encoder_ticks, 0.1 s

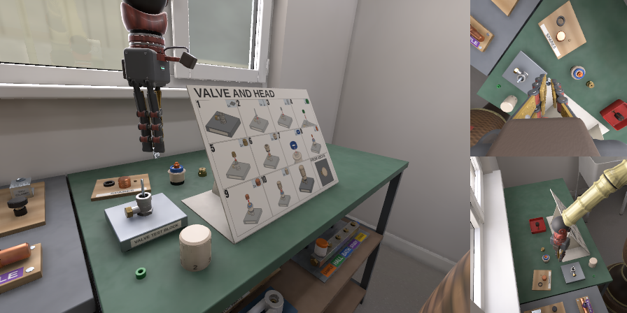R joints 26 27 27 82 0 43 -48, 594 -279 924, 0 -1 -100, 38 -93 1, 10. Torso joints 249. Base. Camera 241 48 1046, 42 -85 -31, -89 -45 4
2348,2355,2360,2982,2045,2536,1497,10,249,0,0,2048

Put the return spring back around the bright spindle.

2314,2296,2387,3053,2049,2502,1528,0,249,0,0,2048
